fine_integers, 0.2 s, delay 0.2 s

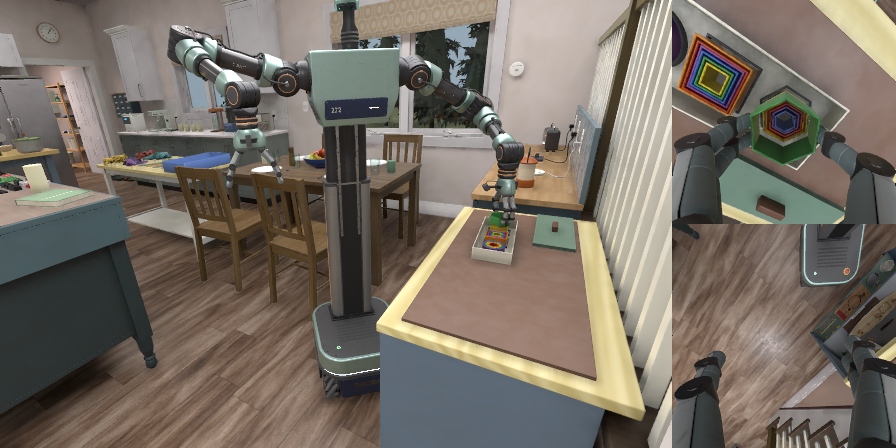R 363 -368 309, 0 0 -100, 0 100 0, 126, tips 0 -75 146, 12 74 147, -12 74 147. L 314 494 79, 0 0 -100, -98 18 0, 63, tips 0 41 145, 12 -39 147, -12 -39 146. Base. Camera 1356 -297 534, -92 15 -36, 18 98 -5
36296,-36823,30907,8,-31395,-14,12610,0,-7491,14558,1152,7366,14673,-1152,7366,14673,31370,49397,7912,20169,-24084,-16,6316,0,4084,14538,1151,-3942,14650,-1152,-3941,14650,0,0,0

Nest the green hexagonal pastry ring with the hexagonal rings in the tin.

36302,-36820,30904,7,-31385,-22,12610,0,-7487,14560,1151,7360,14675,-1152,7360,14675,31326,49417,7108,20136,-24045,157,4826,0,2908,14330,1151,-3103,14583,-1152,-3101,14583,-14,3,0
